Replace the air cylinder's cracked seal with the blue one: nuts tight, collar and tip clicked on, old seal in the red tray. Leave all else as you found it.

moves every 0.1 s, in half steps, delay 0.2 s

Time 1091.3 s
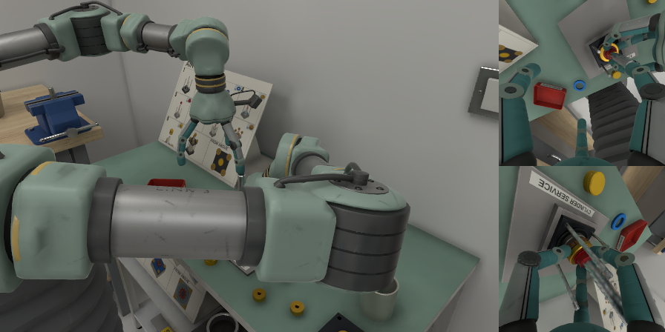C530 R498622409461581543446441560032t500472646i519510647m481510647e523555315 L483594425500600500567500426126t500572646i561465647m439465647e417532453

R497502499t500491500i511506499m488507499 L497492499t500495500i489506500m510506500e504498495
R497490499t500482500i518511500m482511500 Lt500495500i489506500m510506500e503498496
R497478499t500477500i522514500m478514500 Lt500493500i489506500m511506500
R496458500t500475500i523514500m477514500 Lt500492500i489506500m511506500
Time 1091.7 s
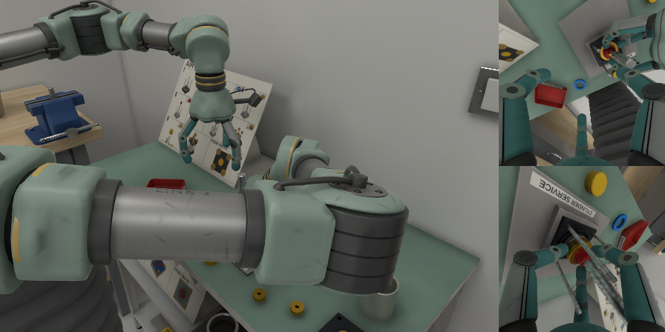C530 R498623409460581543446441560047t500464646i526514646m474514646e523555315 L483593425500600500567500426102t500563647i549472646m450471647e418531452

R496438500t500476500i524514500m476514500e504462500 Lt500491500i490506500m510506500
R496422500t500473500i524514500m476514500 Lt500491500i490506500m510506500
R497416499t500482501i521512500m479512500 L496496500t500491500i490506500m510506500
R497426495500496496500t500490500 Lt500489500i490506500m511506500
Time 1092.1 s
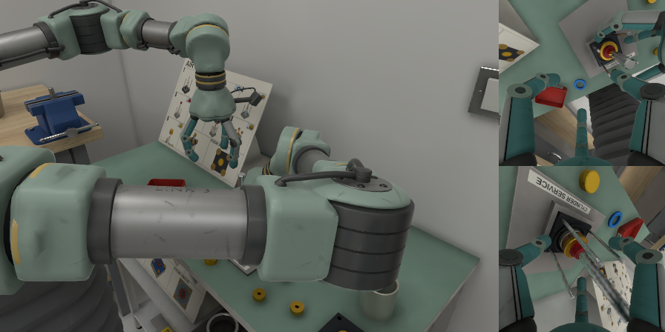C530 R498615409460581543446441560112t500433647i554531647m446531647e524549314 L483592425499600500567501426076t500553646i536479647m462478647e418530452

R502440490500492491500t500497500 Lt500488500i490506500m511506500
R505460484497486486500t500499500m499501500 Lt500488500i496503500m505502500
R507480478495484482500 L498496501t500488500i496503500m505503500
R506496477494482480500 Lt500488500
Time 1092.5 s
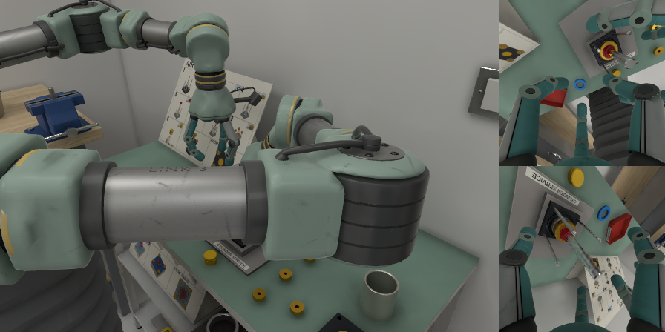C530 R498603407462582542442443559142t500418647i571541647m429541647e525542312 L483592425500600500567501426049t500540647i525486647m475485647e418530452

R507506474493478479500 L497494499t500499500i496502499m504502499
R509512470492476477500 L499496498t500497498i492504497m508505497
R510514468491472475500 L505500497497498499500t500499500i499500500m501501500
R511516465491470473500 L516502496496496500500t500494499i497502499m504502499
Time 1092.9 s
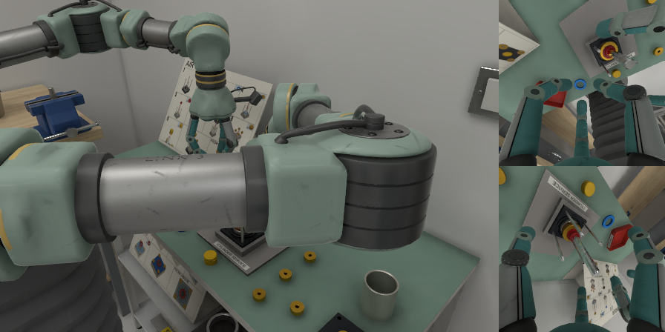C530 R501603403468588535429453553142t500417647i571541647m429541647e525538312 L483592426499600500567501426037t500530647i521488646m479488646e418530452

R513516464488468472500 L529502491494492501500t500494499i497502499m503502499
R513516464489468474500 L537502492494490501500t500498501i503498501m497498501
R513514464487468475500 L538506491491488500500
R513516464485468476500 L530514493491488500500
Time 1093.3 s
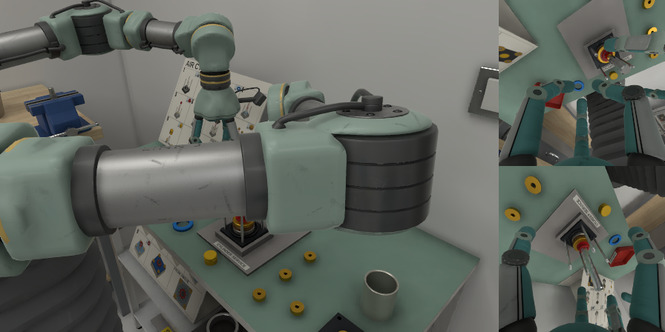C530 R504606396477594525414468540142t500417647i571541647m429541647e525535313 L487593425499600497569499428026t500524645i517490645m483490645e421531449

R511514465485466476500 L523524492491488500500
R510514468487468480500 L514534497491490500500
R509512470488472481500 L512538496491490500500
R508512476488478486500 L508542498491490500500
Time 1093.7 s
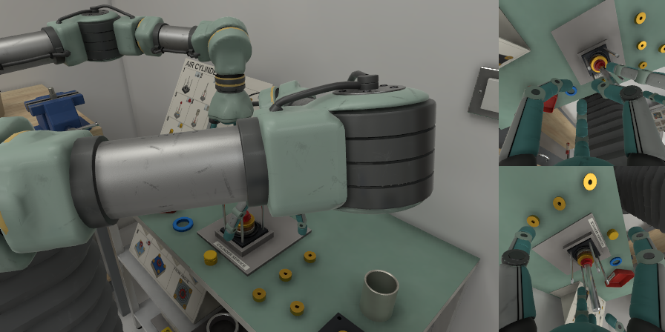C530 R507610390487598514404484524142t500417647i571541647m429541647e524531315 L493596423499600492574496433034t500525647i522487646m479488647e425535445

R505508479490482489500 L508542498491490500500
R504508482491484491500 L506542499492490502500
R504508482491484491500 L504540498492490502500
R503512485491484491500 L504540498492490502500
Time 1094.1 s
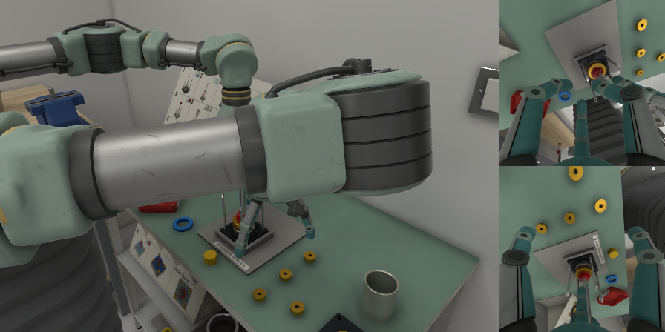C530 R509612385494600506401493511142t500417647i571541647m429541647e524529316 L495604423499599486578492438034t500525647i522487646m479488647e426542444

R503514485491486491500 L504540498494490501500
R502524487495488494500 L504542498494492501500
R502534490495492496500 L502544499494492501500e509542482
R499542494 L500546500e509540482
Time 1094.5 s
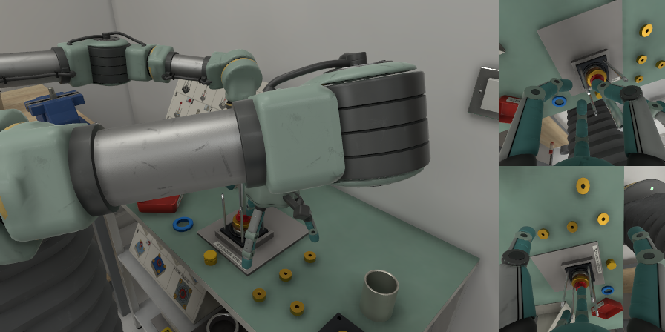C530 R510615382499600500400499502142t500417647i571541647m429541647e524529318 L496611422498598481582491443034t500525647i522487646m479488647e427547442

R497540499499498498500 L499546498e509538482
R497532499 L497544499
R496524500 L496540500
R497514499 L496530500
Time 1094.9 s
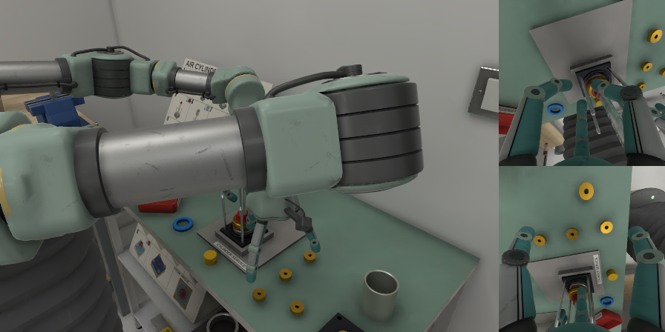C530 R511622382500600499400500499142t500417647i571541647m429541647e524533320 L497620422498598479584490446034t500525647i522487646m479488647e428554440

L496522500
R497502499 L497512499
L497506499
hold
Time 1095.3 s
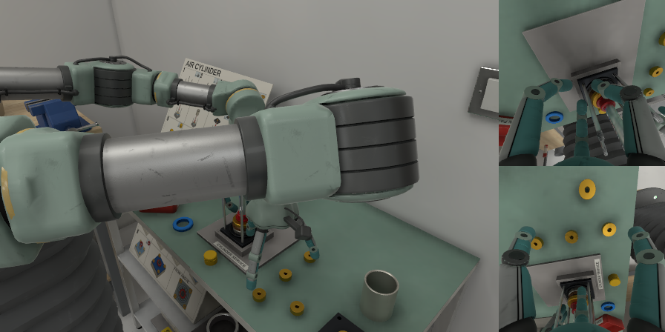C530 R511625381500600499400500499142t500417647i571541647m429541647e524535320 L497626422498598479584490446034t500525647i522487646m479488647e428557439

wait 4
L495496498
hold
L495496498
hold
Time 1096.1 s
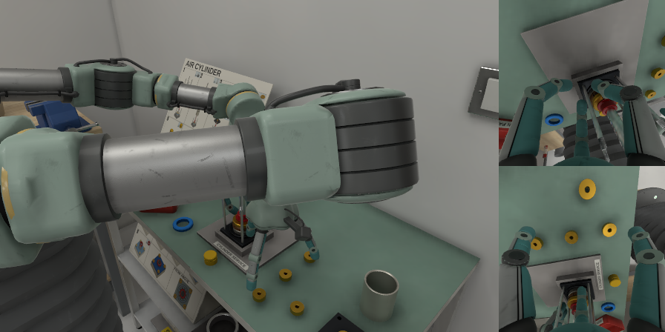C530 R511625381500600499400500499142t500417647i571541647m429541647e524535320 L497627422498598479584490446034t500525647i522487646m479488647e428557439

hold
R496498505 L495496494497498499500
R494498510 L495496487
R492498515e496496522 L494498485
R491496518e496496522 L495498487
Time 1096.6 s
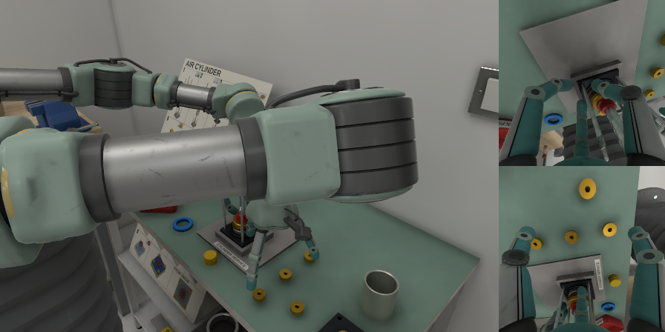C530 R510626382500600499400500499142t500417647i571541647m429541647e524535321 L497626421499598478584489447034t500525647i522487646m479488647e428557439

R492496515 L495498491
R492496511 L497496490
R493496508 L499496489
R495498507 L500498487
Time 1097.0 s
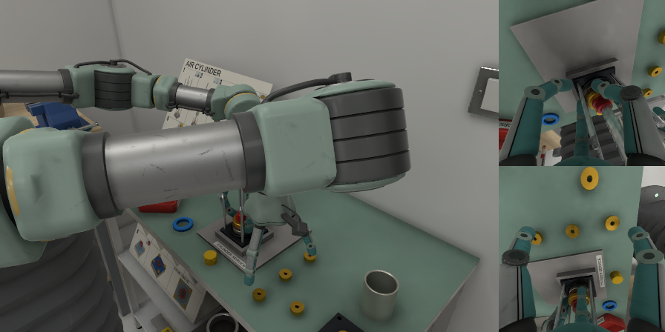C530 R510625385500600499400500499142t500417647i571541647m429541647e523534324 L497627419499598478584489447034t500525647i522487646m479488647e428558439

R497496506
R499496507 L498498492m499502500
R503496505m496501498 Lm498503500
R505498504m495502497 L496496497
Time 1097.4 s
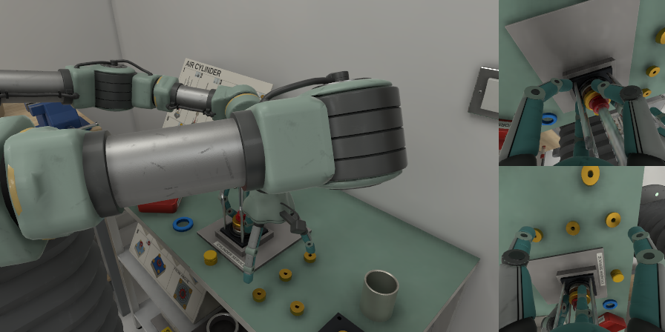C530 R509625386500600499400500499142t500417647i571541647m433540648e523535325 L497627418499598478584489447034t500525647i522487646m480485647e428558438

R505498504m493502497 Lm498504500
Rm493502497 Lt500500499
R499496503m492503497 L496498497m498504500
Lm498505500
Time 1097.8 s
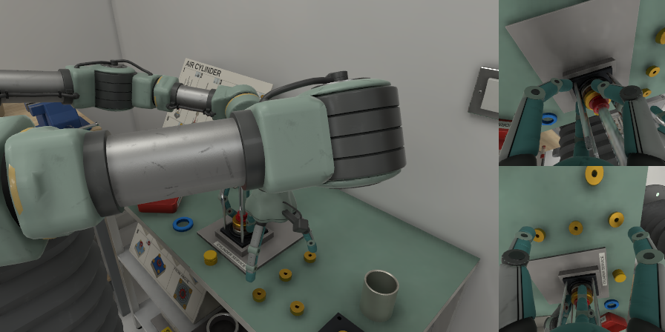C530 R511626387500600499400500498142t500418647i571541647m433540648e523535325 L497627418499598478584489447035t500525647i522487646m479486647e428558439

Rm491503496
Rm491503496 Li499501499m500504499
Rm490504496 Lt500497499i495503498m505505498
Rm490504496 L495496496t500495499i493504498m507506497
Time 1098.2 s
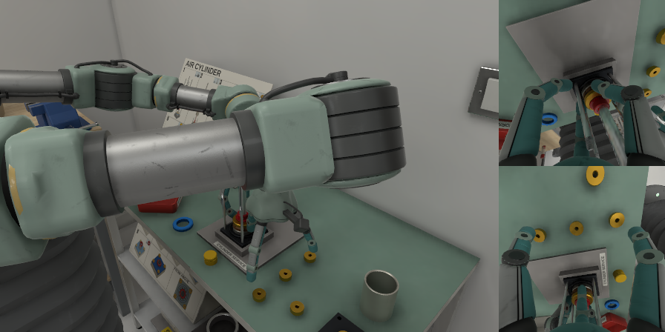C530 R511626387500600499400500498142t500418647i571541647m432540648e523535325 L497627418499598478584489447035t500525646i522487646m478486647e428558439

Rm490504495 Lt500496499
R496494502 L496494497t500496499m505506498
R496490502 L496492497i499500500m502505499
R496488502m491504495 L496488497t500499500i500500501
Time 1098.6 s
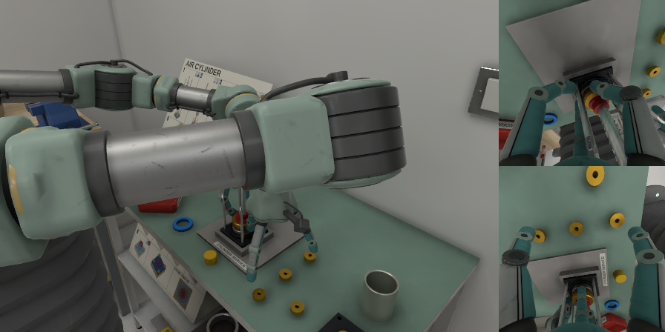C530 R511626386500600499400500498142t500418647i571541647m430540647e523535325 L497627418499598478584489447025t500522645i516491645m484487645e428558439

R496486502 L495486498i503499501m498503500
R496484502m491505496 L495484498t500501501i503498501
R496478502 L496480497m497502500
R496472502 L496472497i502499500
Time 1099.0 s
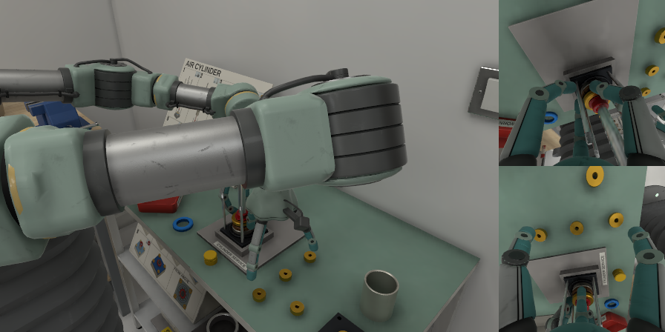C530 R511624386500600499400500498142t500418647i571541647m428541646e523534325 L497625419499598478584489447027t500522646i517490645m483486645e428557439

R496460502 L496460497t500501500i502499500
R496448500 L496448497m498503500
R496432500m493504496 L496432497
R496420502 L496420497
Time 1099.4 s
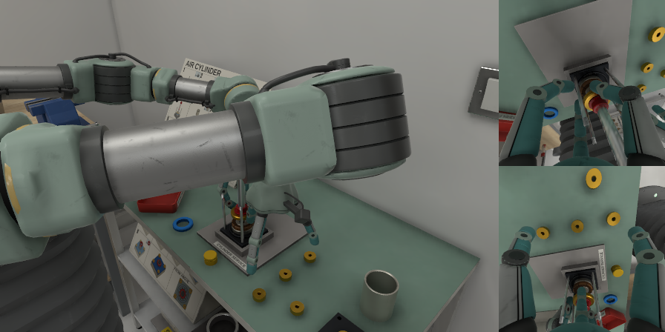C530 R511619386501600499400500499142t500417647i571541647m428541646e523530324 L497620419499598478584489447030t500523646i519489646m482485646e428554441

R495420503m494504496 L496420497
R494430501 L496430497
R494448501m494503497 L498448496m498503500
R496464502m494504497 L498466496
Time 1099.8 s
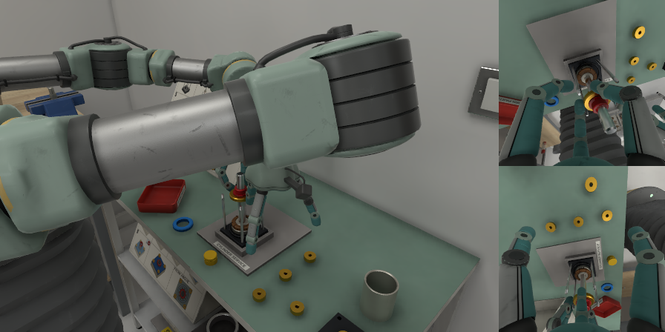C530 R511606386501600499400501499142t500417647i571541647m428541646e522523321 L497607419499598478584489447030t500523646i520489646m482485646e428546442

Rm495504497 L498478496
R496488502m495504497
hold
hold
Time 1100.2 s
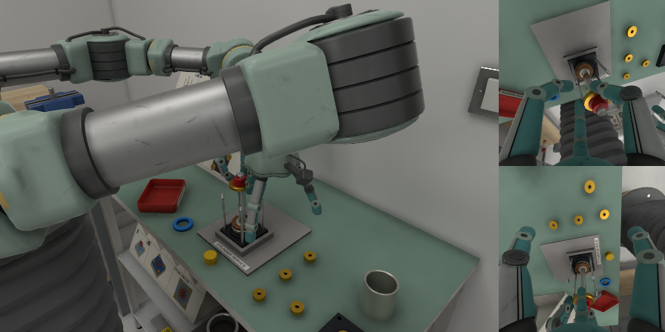C530 R511602386501600499400501499142t500417647i571541647m428541646e522521321 L497603419499598478584489447031t500523646i520489646m481485646e428543442

hold
R496484500m495503497 L496484497
R496470500 L496470497
R496446500 L496446497
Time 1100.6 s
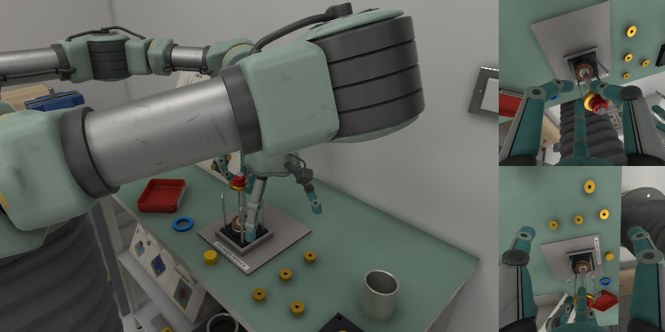C530 R511601386501600499400501499142t500417647i571541647m428541646e522520321 L497603419499598478584489447031t500523646i520489646m481485646e428543442

R495430498 L493430495
R491430496500494500500 L485430488500494500500
R488442490500488500500 L475440482500486500500
R485462488500480500500m495503498e495474491 L465460476500482500500e481496524
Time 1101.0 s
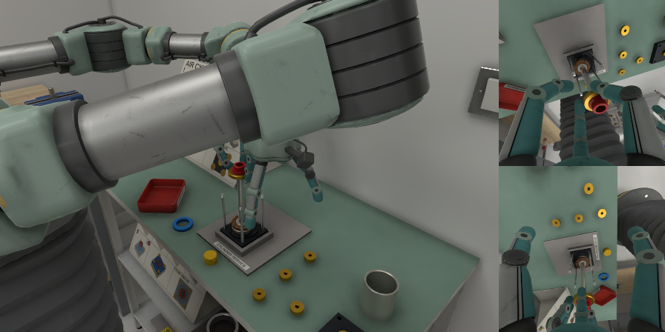C530 R511592386501600499400501498142t500417647i571541647m429541646e521515319 L497593418499598478584489448031t500523646i520489646m481485646e427536443

R484478486500478500500 L461478473500478500500
R484492486500476500500 L459494469500476500500
R485504488500476500500m496503498 L460504471500474500500
R486512491501474502500 L463512472498474501500
